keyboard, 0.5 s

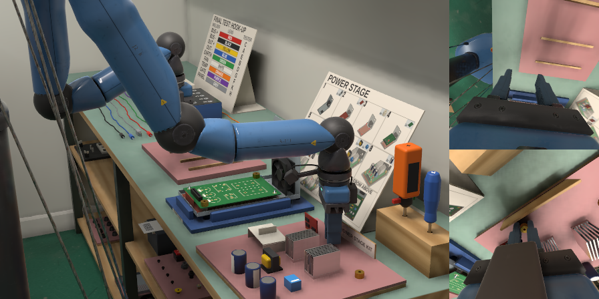R 209 674 1355, 0 100 0, 3 0 -100, 16. L -148 568 1781, 0 100 0, 93 0 36, 50. Base. Camera 704, -1 33 94, 100 3 0

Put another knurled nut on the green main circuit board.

R> a12 r49 w9 q18 x7
